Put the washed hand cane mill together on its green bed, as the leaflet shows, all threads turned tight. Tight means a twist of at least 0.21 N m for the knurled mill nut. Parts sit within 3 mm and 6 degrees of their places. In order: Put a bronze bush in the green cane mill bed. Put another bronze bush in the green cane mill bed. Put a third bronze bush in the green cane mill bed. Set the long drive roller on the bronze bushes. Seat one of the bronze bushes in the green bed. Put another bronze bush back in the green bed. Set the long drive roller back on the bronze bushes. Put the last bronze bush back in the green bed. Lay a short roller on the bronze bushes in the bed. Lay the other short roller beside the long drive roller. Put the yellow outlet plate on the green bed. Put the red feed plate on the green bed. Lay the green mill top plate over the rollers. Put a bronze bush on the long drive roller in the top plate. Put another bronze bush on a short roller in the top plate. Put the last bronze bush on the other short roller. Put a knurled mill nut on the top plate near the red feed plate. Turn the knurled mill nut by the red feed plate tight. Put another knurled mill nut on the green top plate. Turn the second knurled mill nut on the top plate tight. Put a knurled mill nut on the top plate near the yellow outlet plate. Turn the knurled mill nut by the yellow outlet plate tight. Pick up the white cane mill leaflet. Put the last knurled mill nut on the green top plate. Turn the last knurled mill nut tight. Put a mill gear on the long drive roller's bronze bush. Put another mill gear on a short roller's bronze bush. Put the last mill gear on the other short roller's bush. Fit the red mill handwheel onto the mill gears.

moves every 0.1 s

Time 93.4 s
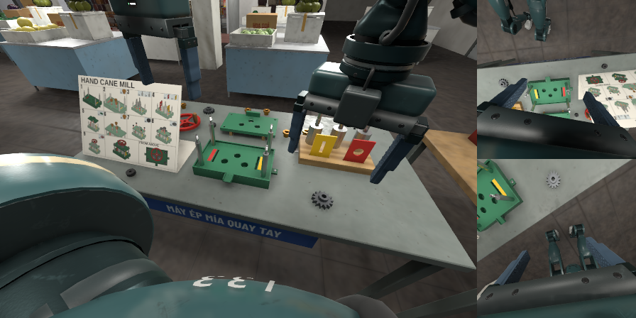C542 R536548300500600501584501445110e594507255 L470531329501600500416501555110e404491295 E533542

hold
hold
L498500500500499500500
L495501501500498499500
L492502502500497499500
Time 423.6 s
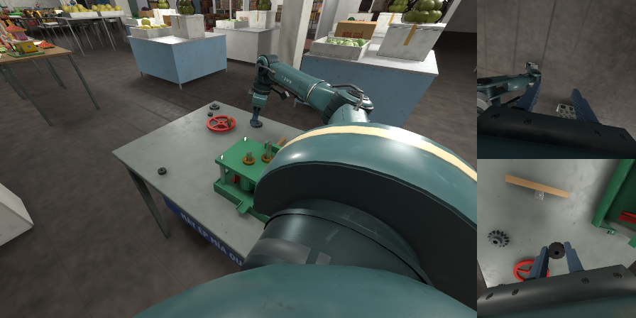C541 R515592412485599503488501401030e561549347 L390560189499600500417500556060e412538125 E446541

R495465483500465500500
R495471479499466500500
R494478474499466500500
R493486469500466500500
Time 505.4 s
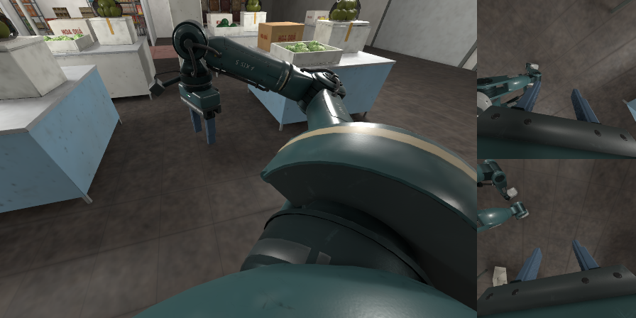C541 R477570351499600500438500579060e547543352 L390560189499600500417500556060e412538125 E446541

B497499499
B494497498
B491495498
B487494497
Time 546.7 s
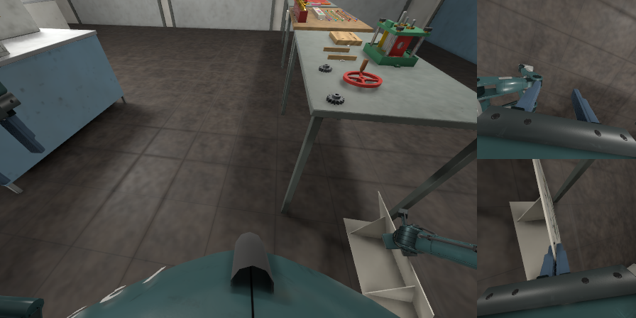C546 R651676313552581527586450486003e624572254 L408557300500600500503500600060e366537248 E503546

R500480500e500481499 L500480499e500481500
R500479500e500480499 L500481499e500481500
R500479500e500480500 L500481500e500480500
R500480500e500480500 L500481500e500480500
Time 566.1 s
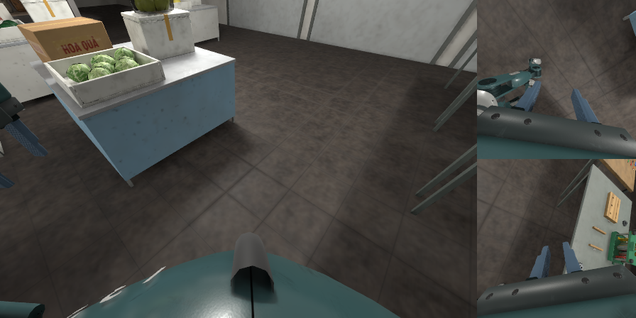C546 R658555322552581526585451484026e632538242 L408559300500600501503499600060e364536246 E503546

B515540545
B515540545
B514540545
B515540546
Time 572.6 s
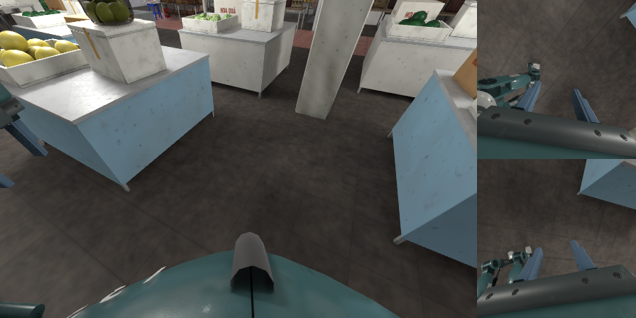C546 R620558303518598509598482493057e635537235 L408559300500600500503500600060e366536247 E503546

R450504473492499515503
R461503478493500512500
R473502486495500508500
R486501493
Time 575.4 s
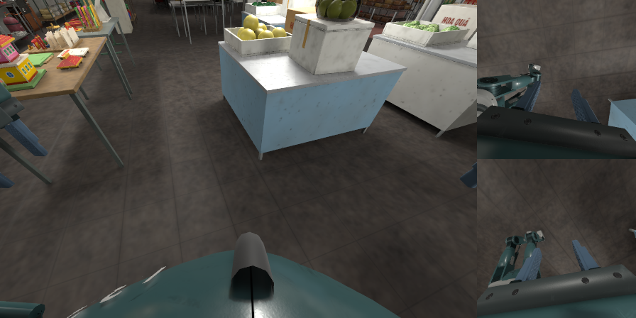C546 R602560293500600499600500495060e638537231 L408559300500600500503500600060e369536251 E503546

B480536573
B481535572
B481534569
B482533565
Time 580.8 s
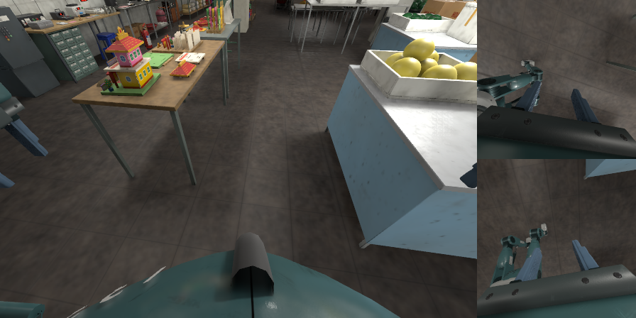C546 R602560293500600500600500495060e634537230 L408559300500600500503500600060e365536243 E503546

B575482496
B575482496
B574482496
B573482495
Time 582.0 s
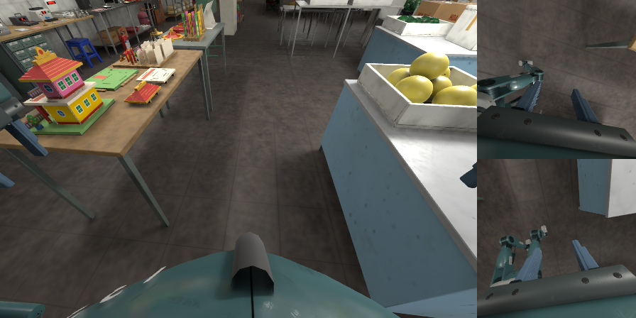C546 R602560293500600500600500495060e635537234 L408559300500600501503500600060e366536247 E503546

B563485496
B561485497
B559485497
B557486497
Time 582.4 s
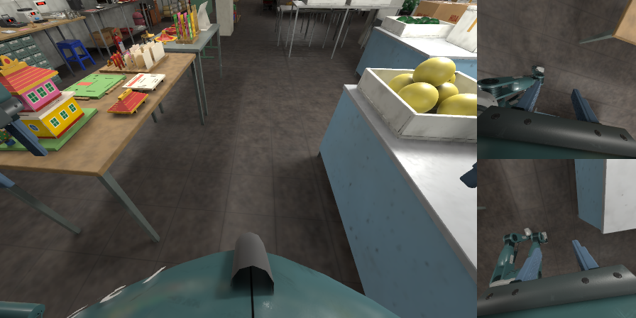C546 R602560293500600499600500495060e634537231 L408559300500600500503500600060e365536243 E503546

B554487496
B552488497
B549488497
B547489497
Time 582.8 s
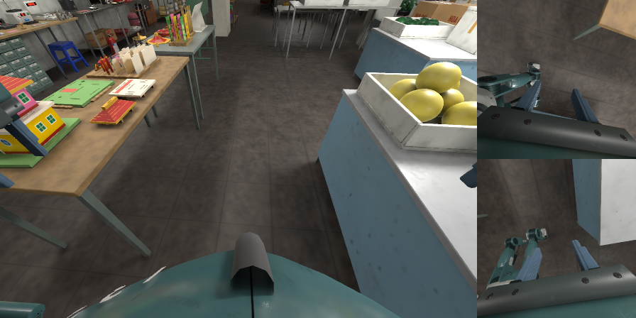C546 R602560293500600500600500495060e634537232 L408559300500600500503500600060e366536244 E503546

B544489497
B541490498
B537491498
B534492498
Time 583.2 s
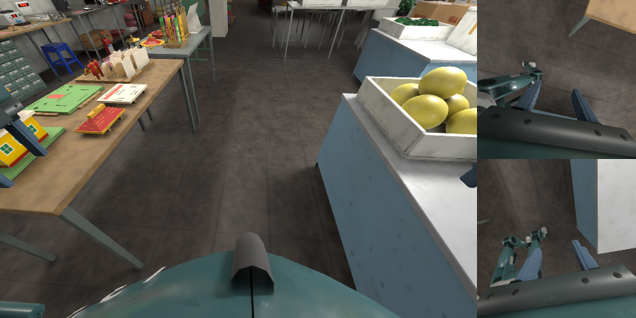C546 R602560293500600500600500495060e634537232 L408559300500600500503500600060e366536245 E503546

B531492498
B528493498
B525494499
B522495499
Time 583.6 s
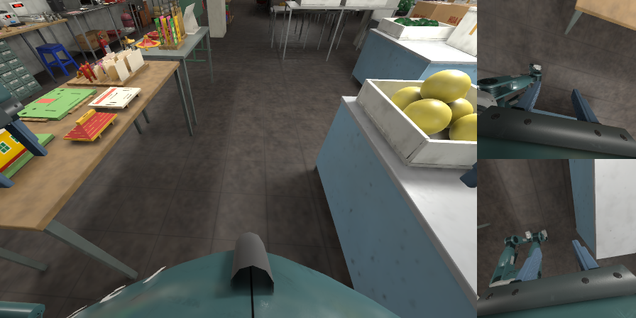C546 R602560293500600499600500495060e635537233 L408559300500600500503500600060e366536246 E503546

B519496499
B514496499
B510497499
B507498500
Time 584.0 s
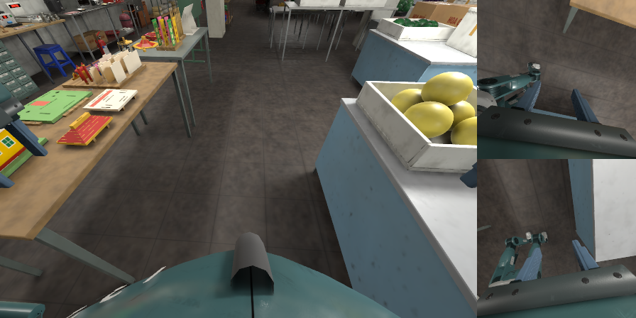C546 R602560293500600500600500495060e635537234 L408559300500600500503500600060e366536246 E503546

B504499500
hold
hold
hold
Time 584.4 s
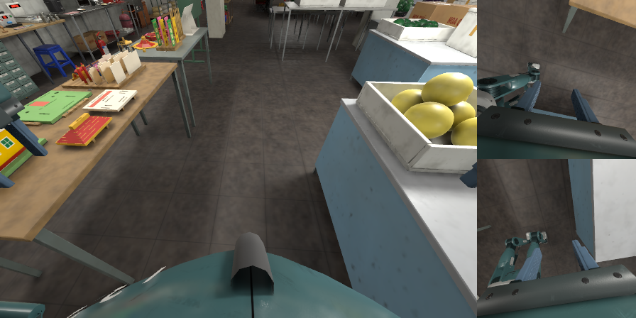C546 R602560293500600500600500495060e635537234 L408559300500600500503500600060e366536247 E503546

hold
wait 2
B500502502
B500504504
B500506506
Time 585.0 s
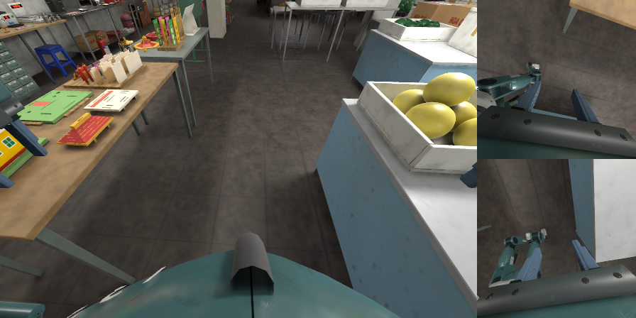C546 R602560293500600500600500495060e635537234 L408559300499600500503500600060e366536247 E503546

B499508508
B499510510
B499512512
B499513514
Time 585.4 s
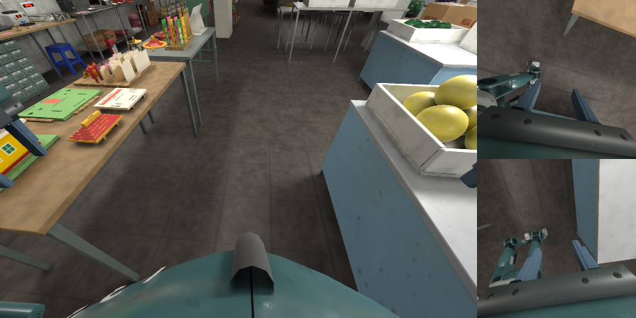C546 R602560293500600500600500495060e634537235 L408559300500600501503499600060e365536246 E503546

B499515516
B499517518
B499519520
B499521522
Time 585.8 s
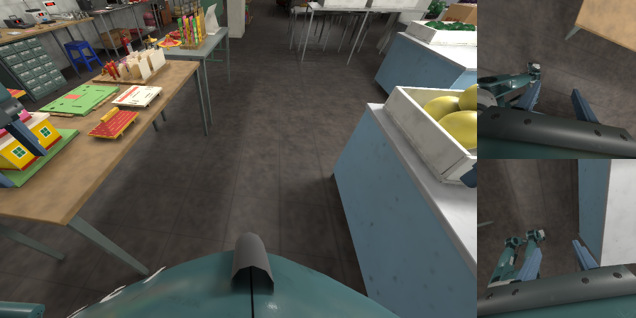C546 R602560293500600500600500495060e634537235 L408559300499600500503500600060e365536246 E503546

B498523523
B498524525
B498526527
B498527528
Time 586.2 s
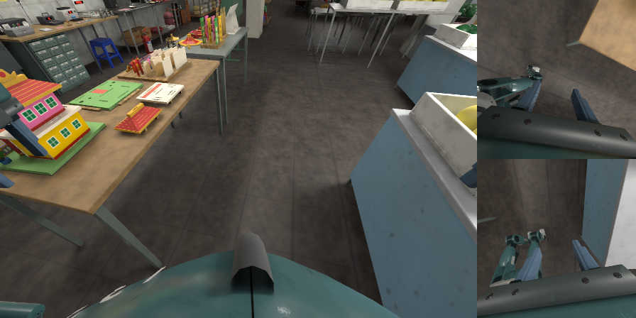C546 R602560293500600500600500495060e633537236 L408559300500600501503499600060e365536245 E503546

B498529530
B497530531
B497531533
B497532534
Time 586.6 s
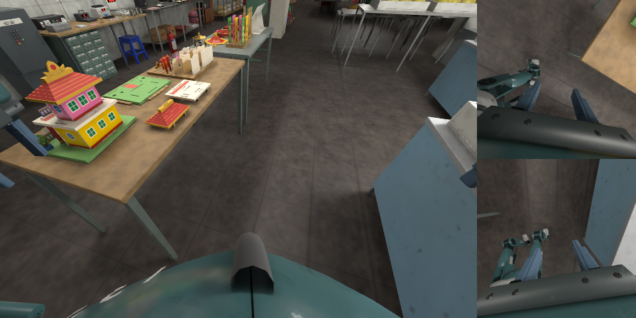C546 R602560293500600499600500495060e635537234 L408559300500600501503500600060e366536247 E503546

B497533535
B497535536
B497536537
B497537538
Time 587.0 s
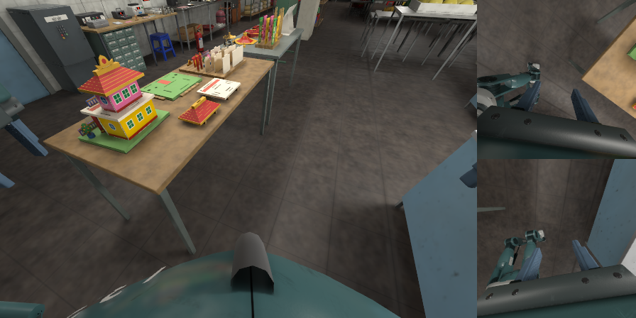C546 R602560293500600499600500495060e633537236 L408559300500600501503499600060e364536245 E503546

B497538539
B497538540
B496539541
B496539541
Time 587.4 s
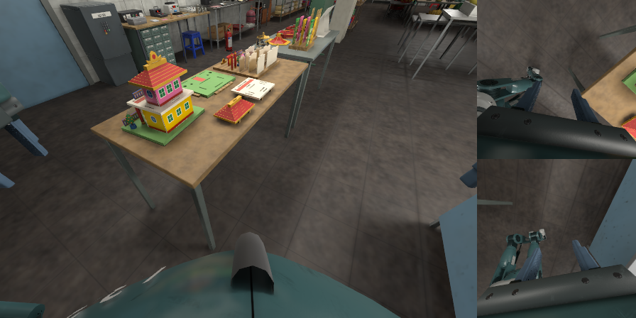C546 R602560293500600499600500495060e635537234 L408559300500600500503500600060e366536247 E503546

B496540541
B497540541
B497540543
B496540543
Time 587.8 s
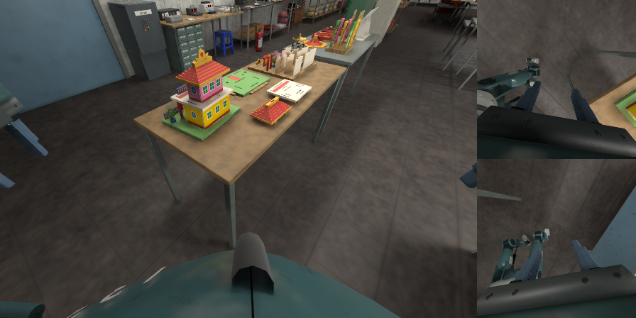C546 R602560293500600499600500495060e635537234 L408559300500600500503500600060e366536247 E503546

B496541543
B496541542
B496541542
B496541543
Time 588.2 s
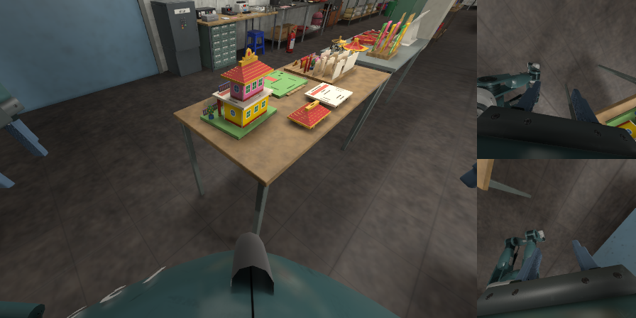C546 R602560293500600499600500495060e635537234 L408559300500600500503500600060e366536247 E503546

B497540541
B497539540
B496539541
B496538541
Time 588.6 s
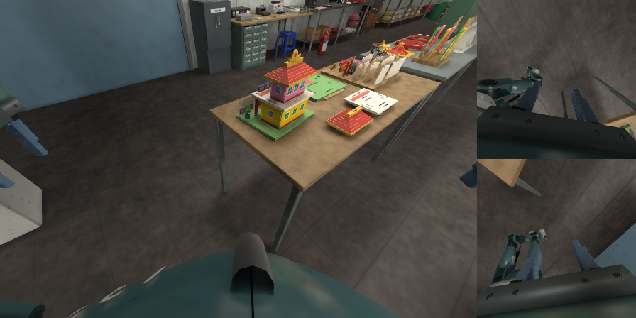C546 R602560293500600499600500495060e635537234 L408559300500600500503500600060e366536247 E503546

B497537539
B497537538
B497537538
B497535536
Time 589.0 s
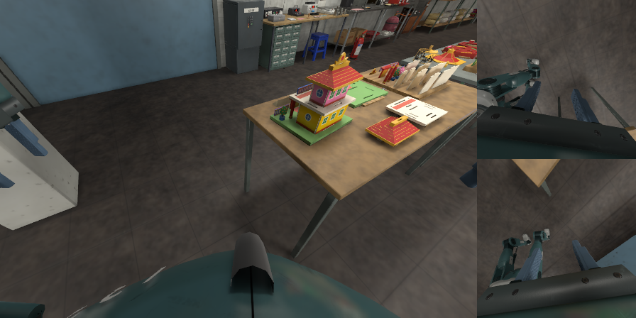C546 R602560293500600499600500495060e635537234 L408559300500600500503500600060e366536247 E503546

B497533535
B497533534
B497532533
B498530531
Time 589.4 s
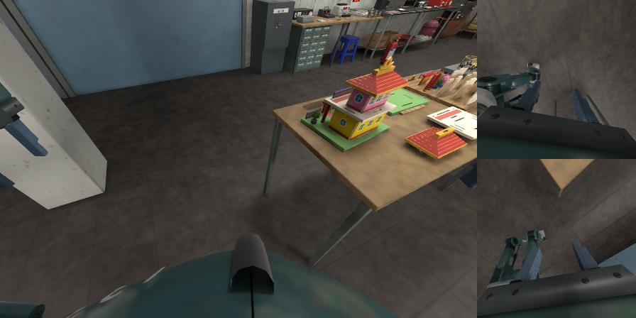C546 R602560293500600499600500495060e635537234 L408559300500600501503500600060e366536247 E503546

B498528530
B498527528
B498526527
B498525525
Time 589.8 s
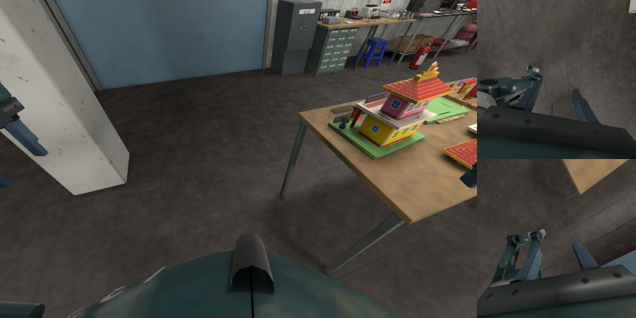C546 R602560293500600499600500495060e633537235 L408559300500600501503499600060e365536245 E503546

B498523524
B498521522
B499519520
B499517518
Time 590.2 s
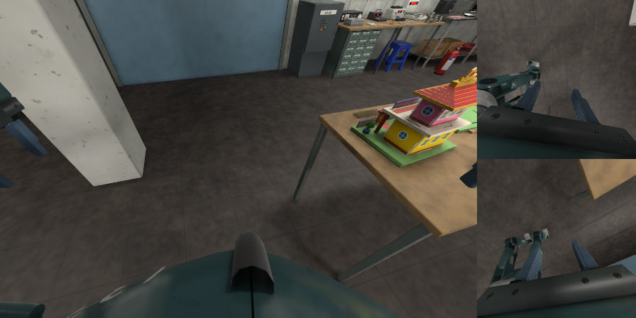C546 R602560293500600500600500495060e635537234 L408559300500600501503499600060e366536247 E503546

B499516517
B499514515
B499512513
B499510511
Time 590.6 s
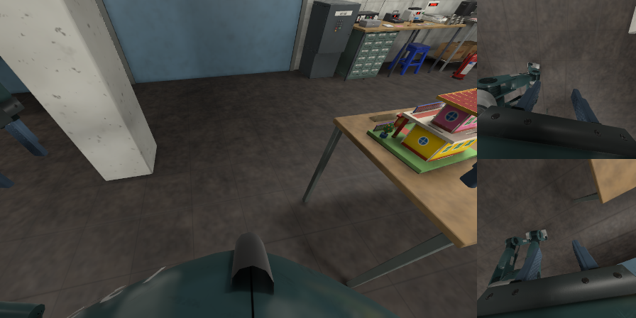C546 R602560293500600500600500495060e635537234 L408559300500600501503500600060e366536247 E503546

B500509508
B500506506
B500504504
hold
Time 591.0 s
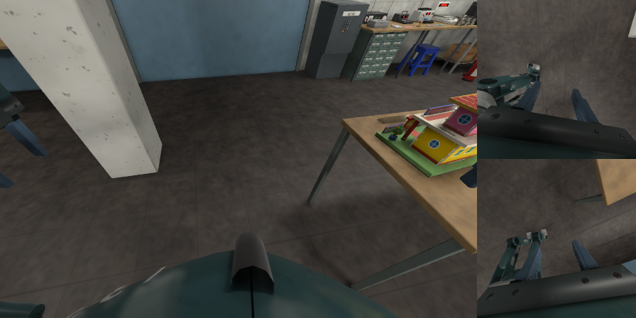C546 R602560293500600500600500495060e635537234 L408559300500600500503500600060e366536247 E503546

hold
hold
B501500500
B503501500
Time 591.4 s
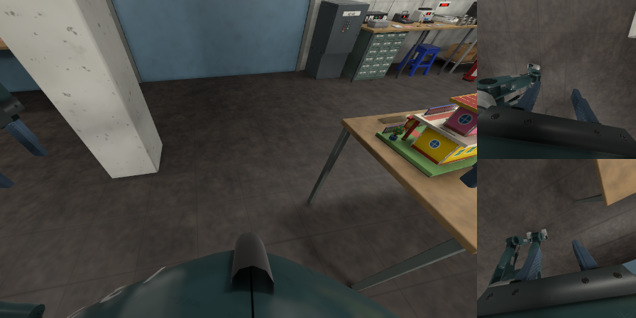C546 R602560293500600500600500495060e635537234 L408559300500600501503500600060e366536247 E503546

B507502500
B510502499
B514503498
B518504498
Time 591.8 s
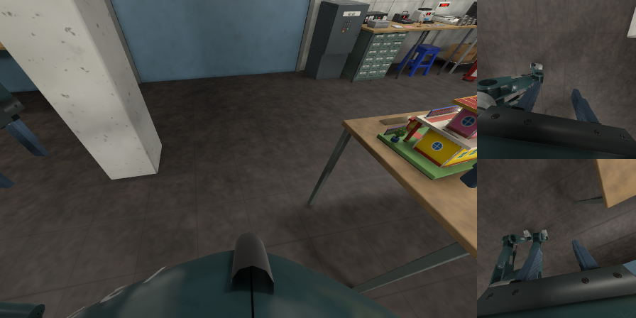C546 R602560293500600500600500495060e635537234 L408559300500600501503499600060e366536247 E503546

B521504498
B524505498
B528505497
B532506497
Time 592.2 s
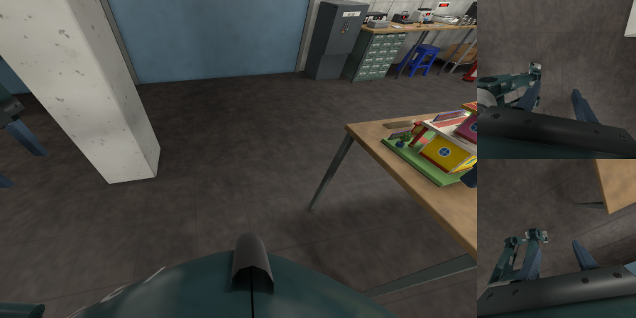C546 R602560293500600500600500495060e635537236 L408559300500600501503499600060e366536249 E503546

B535507497
B537508497
B540508496
B543508496
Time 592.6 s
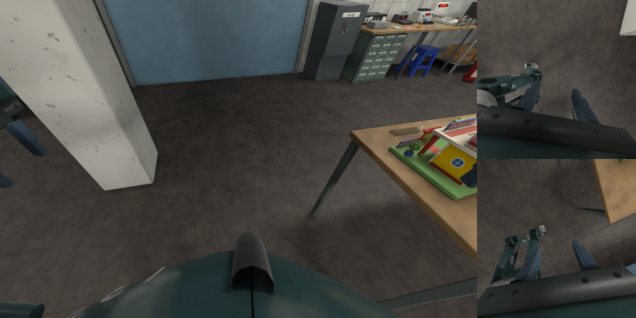C546 R602560293500600500600500495060e635537234 L408559300500600501503499600060e366536247 E503546

B547509495
B550510495
B552510495
B554511495
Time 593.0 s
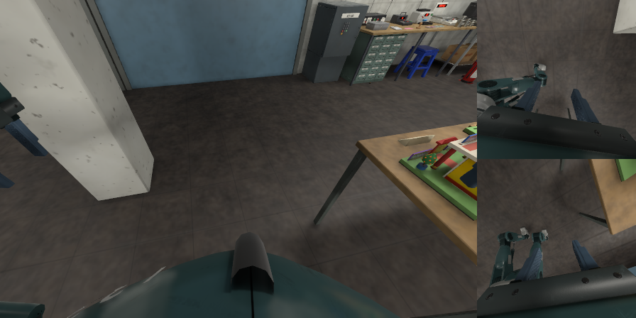C546 R602560293500600500600500495060e635537237 L408559300500600501503499600060e366536250 E503546

B556511494
B560512494
B561512494
B563512494
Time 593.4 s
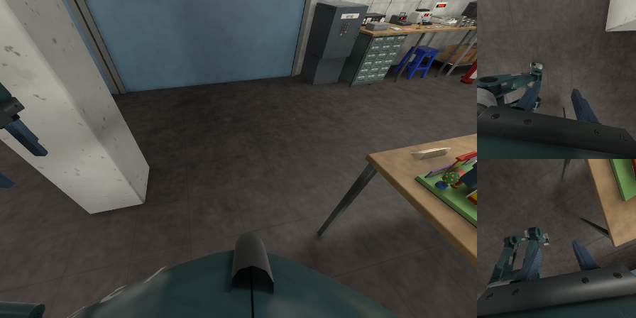C546 R602560293500600500600500495060e635537234 L408559300500600500503500600060e366536247 E503546

B565512494
B567513494
B568513494
B570514493
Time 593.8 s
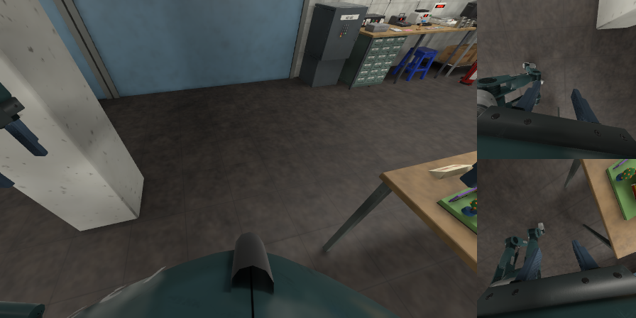C546 R602560293500600500600500495060e634537237 L408559300500600500503500600060e366536251 E503546

B571514493
B571514493
B573514493
B574514493
